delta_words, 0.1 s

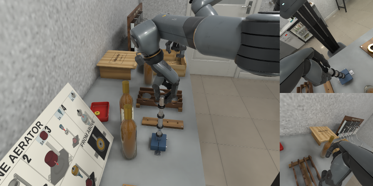R 163 352 872, -23 97 -13, -45 1 89, 23, tips 17 19 108, 26 74 109, 6 44 75, -13 40 66. L 79 385 563, -18 98 2, -98 -18 11, 5, tips 16 -35 123, 25 -64 124, 6 -49 123, -14 -43 57. Camera 616, 0 54 84, 100 -1 0

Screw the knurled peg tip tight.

R right 3 up 2 near 2 tipaway 0 close 1t500500500i500500500m500500500r500500500 L right 7 up 1 near 4 tipnear 1 cw 27 close 5t505476490i499512496m500502499r500500500
